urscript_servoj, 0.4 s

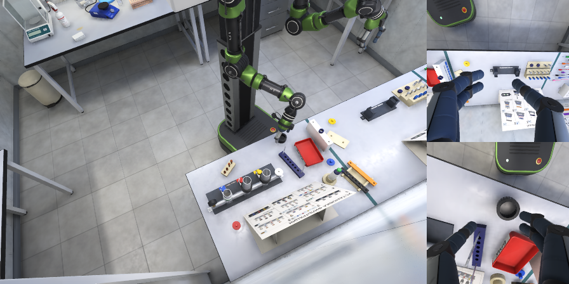R joints -16 -6 88 -40 -90 -78, 410 -201 89, 0 -1 -100, -12 99 -1, 74, tips 0 -46 146, 12 45 147, -12 45 147. L joints 5 -3 135 -38 -98 -129, 448 324 386, 19 5 -98, 34 93 12, 48, tips 0 33 145, 12 -32 147, -12 -32 146. Torso joints 831. Base. Camera 717 -824 1218, -42 25 -87, 66 74 -10
servoj([-0.2799, -0.1043, 1.5360, -0.6988, -1.5684, -1.3541]) # right
rq_move(106) # right
set_thumb([0.000, -0.046, 0.146]) # right
set_index([0.012, 0.045, 0.147]) # right
set_middle([-0.012, 0.045, 0.147]) # right
servoj([0.0819, -0.0498, 2.3502, -0.6604, -1.7039, -2.2534]) # left
rq_move(157) # left
set_thumb([0.000, 0.033, 0.145]) # left
set_index([0.012, -0.032, 0.147]) # left
set_middle([-0.012, -0.032, 0.146]) # left
set_torso([0.831])
set_base([0.000, 0.000, 0.0000])

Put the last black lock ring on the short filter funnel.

servoj([-0.3501, -0.1041, 1.4365, -0.6996, -1.4682, -1.3131]) # right
rq_move(105) # right
set_thumb([0.000, 0.034, 0.145]) # left
set_middle([-0.012, -0.033, 0.146]) # left
set_base([0.000, 0.000, -0.0001])
